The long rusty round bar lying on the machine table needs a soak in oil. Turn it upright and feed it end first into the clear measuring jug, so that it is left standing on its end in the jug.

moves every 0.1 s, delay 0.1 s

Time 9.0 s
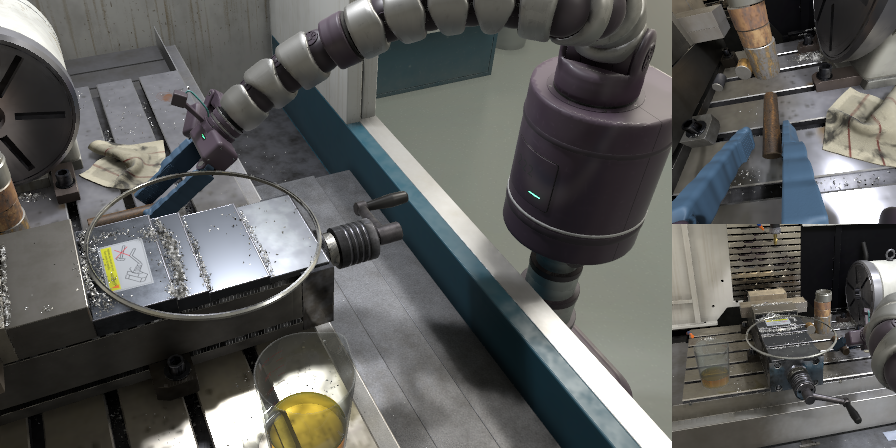C539 R408688496426559468461500592051e518611520

R505503496
R503500498
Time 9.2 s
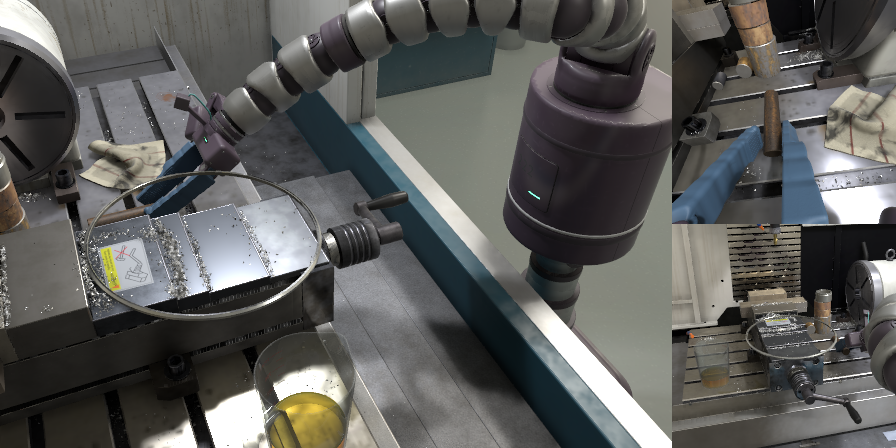C539 R409689495425558468461500592037e519612520

hold
R501499501500500500487
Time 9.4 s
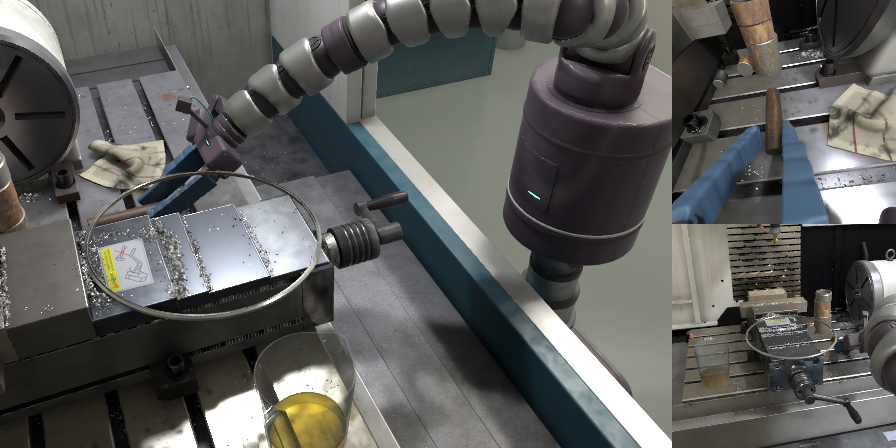C539 R410690495425558468460500592037e519612520

hold
R501498500
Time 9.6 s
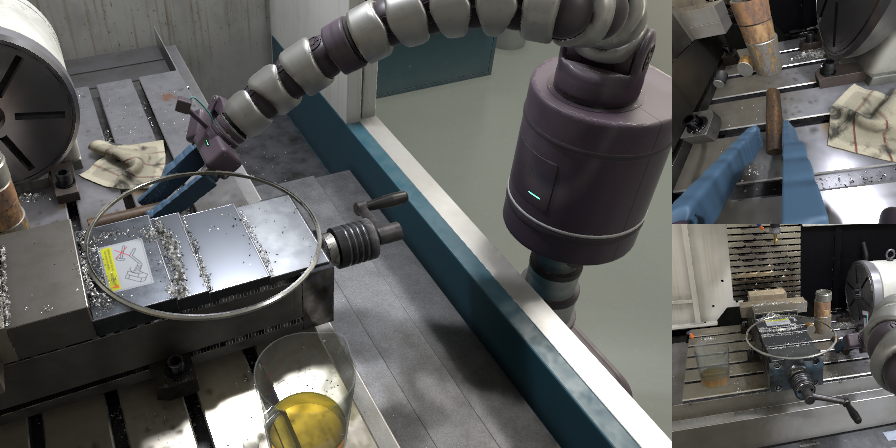C539 R410690495425558468461500592033e519612520

hold
R501497500
R499490499e496490505
